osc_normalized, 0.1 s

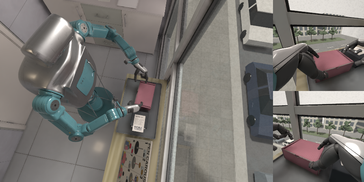R 493 -69 97, 13 66 -74, 98 1 18, 37, tips 16 10 125, 15 81 125, 6 44 70. L 493 95 109, 6 -70 -71, -99 4 -12, 41, tips 15 -8 125, 15 -85 125, 6 -43 71. Base. Camera 513 -334 1082, -4 33 -94, 98 18 3

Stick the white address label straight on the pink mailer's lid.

[0.006, -0.037, 0.032, -0.063, -0.059, 0.063, 0.15, 0.000, 0.000, 0.000, 0.000, 0.000, 0.000, 0.000, 0.002, 0.009, -0.038, 0.049, 0.070, 0.000, 0.000, 0.000, -0.27, 0.000, 0.017, 0.000, 0.000, -0.016, 0.001, 0.000, 0.001, 0.007, 0.000, 0.000, 0.000]
